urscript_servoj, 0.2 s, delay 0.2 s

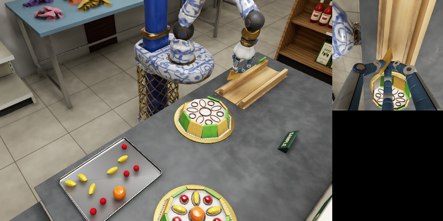R joints -37 16 -48 109 15 69 7, 429 -12 997, -12 6 -99, 91 -40 -13, 4, tips 0 -15 146, 6 4 147, -6 4 146. Torso joints 494. Base. Camera 931 -932 1675, -53 49 -69, 68 74 1
servoj([-0.6465, 0.2769, -0.8310, 1.8987, 0.2581, 1.1978, 0.1242])
rq_move(247)
set_thumb([0.000, -0.015, 0.146])
set_index([0.006, 0.004, 0.147])
set_middle([-0.006, 0.004, 0.146])
set_torso([0.494])
set_base([0.000, 0.000, 0.0000])

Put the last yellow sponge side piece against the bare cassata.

servoj([-0.4837, 0.2458, -0.9754, 1.9638, 0.2275, 1.1516, -0.0276])
rq_move(255)
set_thumb([0.000, -0.010, 0.144])
set_index([0.000, 0.000, 0.143])
set_middle([0.000, 0.000, 0.143])
